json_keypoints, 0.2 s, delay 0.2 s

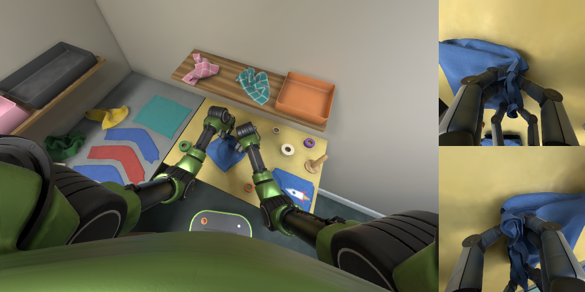R 526 -57 19, -13 19 -97, -78 58 22, 0, tips 0 -8 142, 12 9 144, -12 9 145. L 586 32 47, -12 1 -99, 79 -61 -10, 1, tips 0 8 141, 12 -11 144, -12 -9 144. Base. Camera 96 8 876, 45 6 -89, 13 -99 0
{"right": {"points": [541.9, -79.8, 136.2, 534.2, -63.3, 17.2, 518.5, -51.6, 21.5], "thumb": [0.0, -7.9, 142.1], "index": [11.5, 9.1, 144.1], "middle": [-11.5, 8.8, 144.7]}, "left": {"points": [600.7, 31.6, 166.3, 594.2, 25.6, 46.1, 577.3, 38.7, 48.3], "thumb": [0.0, 8.5, 141.4], "index": [11.5, -10.7, 144.4], "middle": [-11.5, -9.5, 144.3]}, "base": [0.0, 0.0, 0.000]}

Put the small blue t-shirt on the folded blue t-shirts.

{"right": {"points": [531.7, -73.4, 154.2, 528.4, -60.3, 34.5, 512.7, -48.4, 37.9], "thumb": [0.0, 7.3, 134.8], "index": [11.5, -3.7, 139.3], "middle": [-11.5, -4.2, 138.7]}, "left": {"points": [601.5, 32.1, 170.2, 594.3, 26.6, 50.1, 578.6, 38.7, 52.1], "thumb": [0.0, -5.2, 134.7], "index": [11.5, 1.9, 139.2], "middle": [-11.5, 1.8, 139.8]}, "base": [-0.1, -0.2, 0.000]}
